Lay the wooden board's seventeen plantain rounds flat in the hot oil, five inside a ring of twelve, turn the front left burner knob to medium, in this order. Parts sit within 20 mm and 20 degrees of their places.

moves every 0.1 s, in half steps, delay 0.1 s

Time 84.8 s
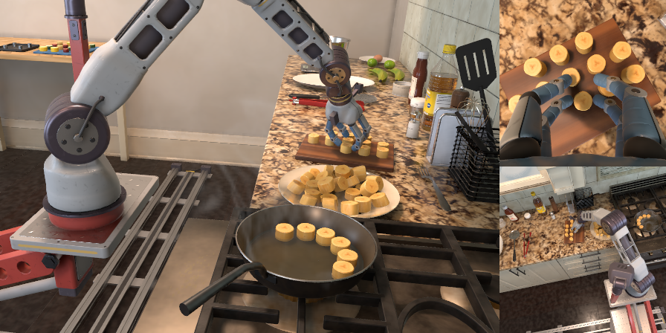C523 R575608555533587537575500434030t518478647i518523647m482523646r482477647e481501504

R500498500t500501500i500499500m500499500r500501500
R500482500m500499501
R500464500t500497501m500499500r500501500
R500452500
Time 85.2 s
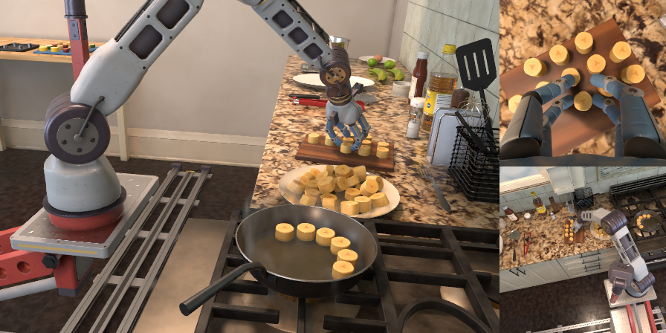C523 R575607555533587537575500434023t518481646i518520646m482523647r482478647e481500503

R500456500m500498499
R500472500r500502500
Rm500498499
Rm500497500
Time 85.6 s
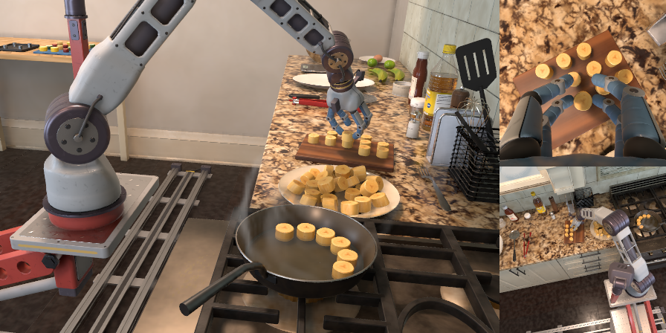C523 R575599555533587537575500434026t518479647i518521646m482522647r482478647e478497502

R500500500
Rr500503499
Rm500497499
R498494494
